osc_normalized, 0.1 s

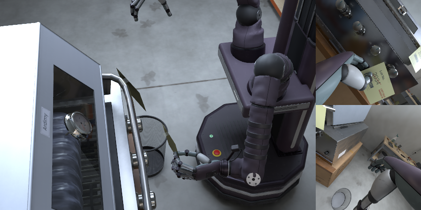R 533 -15 1125, 0 0 -100, 100 0 0, 114, tips 15 -24 137, 21 109 141, 4 109 141, -13 110 136, -28 111 118. L 515 486 884, 62 -78 -1, -78 -62 3, 0, tips 19 -53 131, 21 -62 140, 3 -61 139, -13 -81 136, -27 -83 121. Camera 724 1385 2099, -10 -68 -73, -99 16 -1

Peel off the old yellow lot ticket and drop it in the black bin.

[0.000, 0.000, 0.000, 0.000, 0.000, 0.000, -1.00, 0.000, 0.000, 0.000, 0.000, 0.000, 0.000, 0.000, 0.000, 0.000, 0.000, 0.000, 0.000, 0.000, 0.000, 0.000, -0.007, -0.131, -0.079, 0.002, -0.001, -0.014, 1.00, 0.000, 0.000, 0.000, 0.000, 0.000, 0.000, 0.000, 0.000, 0.000, 0.000, 0.000, 0.000, 0.000, 0.000, 0.000]
